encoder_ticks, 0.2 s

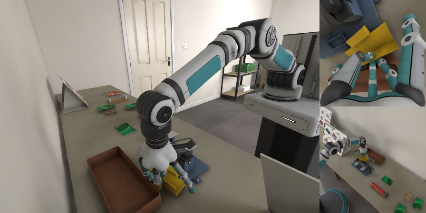R joints -17 56 60 -8 68 -11, 720 172 44, -3 -14 -99, 86 51 -9, 2, tips 0 -7 146, 96 -31 142, 6 8 148, -6 8 148, -96 -31 141. Torso joints 606. Base. Camera 794 523 421, -23 -90 -36, -96 26 -6
1853,2687,2729,1963,2820,1926,2,0,-7,146,96,-31,142,6,8,148,-6,8,148,-96,-31,141,606,0,0,2048

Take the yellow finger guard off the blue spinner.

1853,2671,2735,1961,2826,1927,0,0,3,140,91,-30,144,-3,-4,140,2,-2,140,-89,-29,145,606,0,0,2048
